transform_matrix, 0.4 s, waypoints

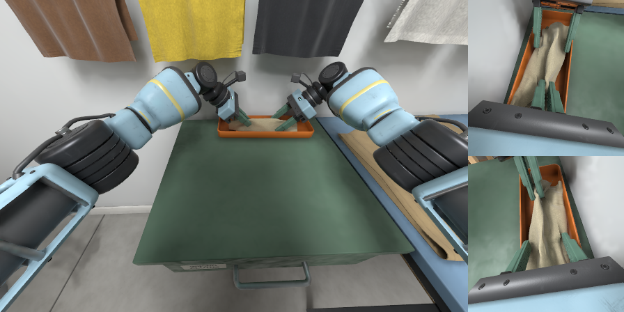R 730 -158 832, 1 68 -73, 100 4 6, 62. L 724 -48 844, 13 -67 -73, -99 -2 -16, 7. Base. Head 0 45. Camera 242 0 1151, 71 0 -71, 0 -100 0
right matrix: -0.073 0.997 0.014 0.730 0.734 0.044 0.678 -0.158 0.676 0.059 -0.735 0.832; gripper: 0.062
left matrix: -0.094 -0.987 0.127 0.724 -0.742 -0.016 -0.671 -0.048 0.664 -0.157 -0.731 0.844; gripper: 0.007
base: 0.000 0.000 0.000
head: -0.002 0.785

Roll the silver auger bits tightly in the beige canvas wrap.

right matrix: -0.072 0.997 0.015 0.730 0.733 0.043 0.679 -0.157 0.677 0.060 -0.734 0.824; gripper: 0.063
left matrix: -0.095 -0.987 0.129 0.725 -0.742 -0.017 -0.670 -0.048 0.664 -0.159 -0.731 0.843
head: -0.003 0.783
